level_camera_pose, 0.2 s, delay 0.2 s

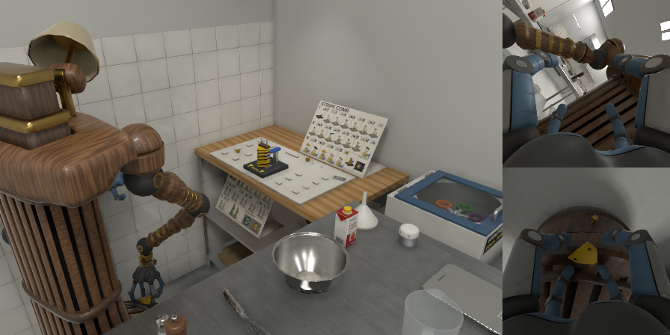R -554 1421 1446, -4 97 -23, 61 -16 -78, 82, tips 0 -51 179, 51 0 179, 0 51 179, -52 0 179. L -555 727 1429, 66 -30 -69, 3 -90 43, 138, tips 0 79 179, 78 0 179, 0 -79 179, -78 0 179. Base. Camera 1714, -1 44 90, 100 2 0
R361855611496597477561484422082t500500500i500500500m500500500r500500500 L361682607566470431503410543138t500500500i500500500m500500500r500500500 B500500500

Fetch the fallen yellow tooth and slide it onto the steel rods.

R361855611496597477561484422064t500510500i490500500m500490500r508500500
